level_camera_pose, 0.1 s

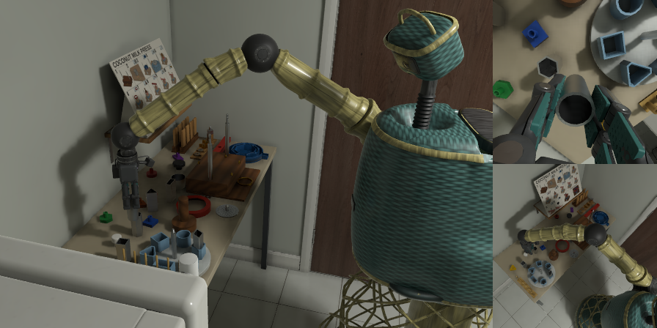R -360 828 1323, -1 100 0, 23 0 -97, 36. Camera 1005, 1 46 89, 100 -2 0
R410707581499600500523500403036

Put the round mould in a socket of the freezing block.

R426708579500600500524500403028
